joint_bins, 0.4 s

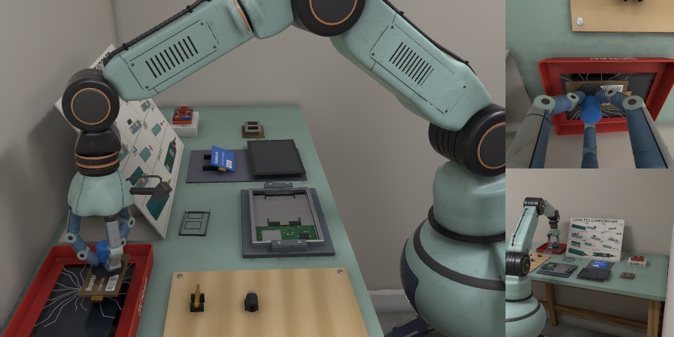R joints -23 36 71 0 61 -48, 541 255 56, 2 8 -100, 33 94 8, 17, tips 0 -16 144, 15 9 144, -14 9 144. Torso joints 207. Base. Camera 221 846 526, 14 -88 -45, -99 -15 0

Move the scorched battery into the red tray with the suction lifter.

127 139 125 126 122 130 47 128 128 128 128 128 128 128 128 128 128 128 128 128
